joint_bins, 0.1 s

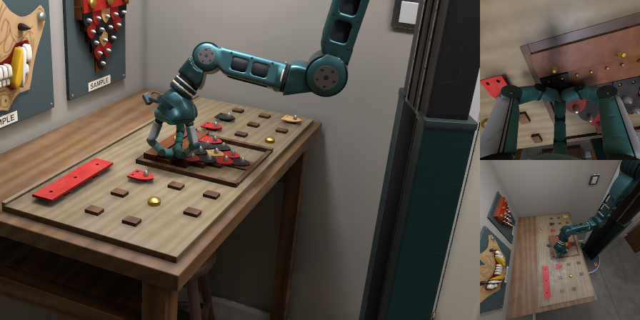R joints 8 2 96 22 -65 144, 454 -17 38, 0 0 -100, -91 -41 0, 8, tips 0 -12 136, 11 6 136, -11 6 136. Torso joints 811. Base. Camera 329 1295 601, -2 -92 -39, -100 -1 7

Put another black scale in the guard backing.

128 128 128 128 128 128 23 128 126 128 130 129 128 126 129 128 128 128 128 128
